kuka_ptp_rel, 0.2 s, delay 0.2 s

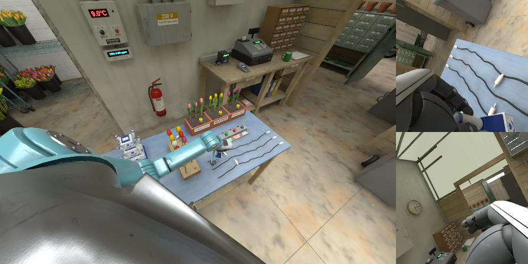R joints 96 50 -38 126 -127 79 -61, 435 -153 854, 57 79 -22, 81 -51 27, 96, tips 15 -12 123, 21 106 124, 4 106 125. L joints 16 14 -26 88 9 -55 -16, 499 171 153, 20 27 -94, -80 60 0, 9, tips 15 -33 125, 22 -58 126, 4 -56 125. Torso joints 522. Base. Head 34 49. Camera 83 44 776, 55 37 -75, 56 -83 0

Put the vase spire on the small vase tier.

L: PTP_REL {A1 0.36, A2 0.57, A3 0.31, A4 3.38, A5 0.56, A6 -3.45, A7 0.20}
L: GRIP(0.0)
